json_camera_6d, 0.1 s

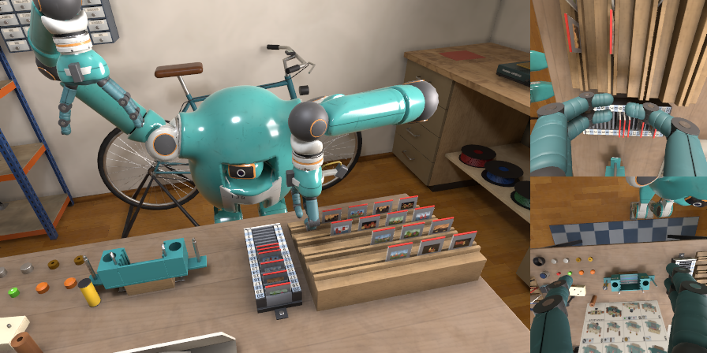R -341 -111 703, 6 83 55, 98 -14 10, 126, tips 0 -75 146, 12 74 147, -12 74 147. L 90 97 732, 5 83 55, 16 54 -83, 14, tips 0 16 130, 12 -15 131, -12 -15 131. Base. Camera 598, -6 -83 -55
{"right": {"position": [-0.341, -0.111, 0.703], "rotation": [-0.166, -0.535, 0.828, 0.984, -0.143, 0.104], "gripper": 0.126, "thumb": [0.000, -0.075, 0.146], "index": [0.012, 0.074, 0.147], "middle": [-0.012, 0.074, 0.147]}, "left": {"position": [0.090, 0.097, 0.732], "rotation": [0.986, -0.132, 0.105, 0.160, 0.536, -0.829], "gripper": 0.014, "thumb": [0.000, 0.016, 0.130], "index": [0.012, -0.015, 0.131], "middle": [-0.012, -0.015, 0.131]}, "base": [0.000, 0.000, 0.000]}

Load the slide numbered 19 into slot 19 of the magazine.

{"right": {"position": [-0.341, -0.112, 0.703], "rotation": [-0.166, -0.535, 0.828, 0.984, -0.143, 0.105], "gripper": 0.126, "thumb": [0.000, -0.075, 0.146], "index": [0.012, 0.074, 0.147], "middle": [-0.012, 0.074, 0.147]}, "left": {"position": [0.137, 0.088, 0.746], "rotation": [0.985, -0.135, 0.103, 0.161, 0.539, -0.827], "gripper": 0.014, "thumb": [0.000, 0.016, 0.130], "index": [0.012, -0.015, 0.131], "middle": [-0.012, -0.015, 0.131]}, "base": [0.000, 0.000, 0.000]}
